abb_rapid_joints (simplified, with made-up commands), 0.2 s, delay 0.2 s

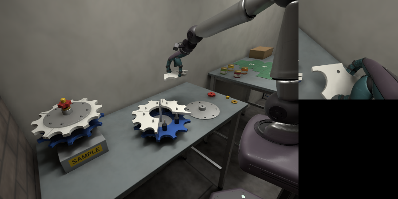R joints 21 12 5 100 4 31 -9, 556 -126 1063, 0 -1 -100, 98 -20 0, 57, tips 15 11 124, 23 83 126, 6 83 125, -11 42 56, -22 41 51. Torso joints 645. Base. Camera 128 619 1374, 57 -67 -48, -79 -61 -8
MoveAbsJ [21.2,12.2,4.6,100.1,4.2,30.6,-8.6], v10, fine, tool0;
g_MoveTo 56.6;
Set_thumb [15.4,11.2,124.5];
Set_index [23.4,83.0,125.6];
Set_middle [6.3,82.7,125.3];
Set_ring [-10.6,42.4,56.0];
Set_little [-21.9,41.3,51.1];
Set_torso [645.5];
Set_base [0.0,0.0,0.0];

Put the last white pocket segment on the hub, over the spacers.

MoveAbsJ [8.9,-0.6,6.5,109.7,-11.5,34.8,18.2], v300, fine, tool0;
g_MoveTo 41.7;
Set_thumb [16.4,38.1,119.6];
Set_index [22.4,70.7,124.5];
Set_middle [5.6,67.2,122.1];
Set_ring [-10.8,42.7,55.7];
Set_little [-21.2,40.5,51.8];
